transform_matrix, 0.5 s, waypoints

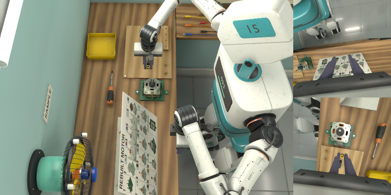R 390 -312 92, 0 0 -100, 99 -16 0, 17. L 339 176 283, 0 0 -100, 16 99 0, 51. Base. Camera 526 628 1578, -6 -46 -89, -99 14 -1
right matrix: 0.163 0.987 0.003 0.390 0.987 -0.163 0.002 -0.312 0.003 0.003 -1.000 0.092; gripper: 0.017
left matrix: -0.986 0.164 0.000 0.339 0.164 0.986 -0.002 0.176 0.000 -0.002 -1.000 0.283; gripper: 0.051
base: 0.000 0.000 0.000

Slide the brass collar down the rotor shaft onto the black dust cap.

right matrix: 0.155 0.988 0.000 0.383 0.988 -0.155 -0.005 -0.234 -0.004 0.001 -1.000 0.150; gripper: 0.008
left matrix: -0.986 0.164 0.000 0.339 0.164 0.986 -0.002 0.177 -0.001 -0.002 -1.000 0.283
base: -0.001 0.000 0.000
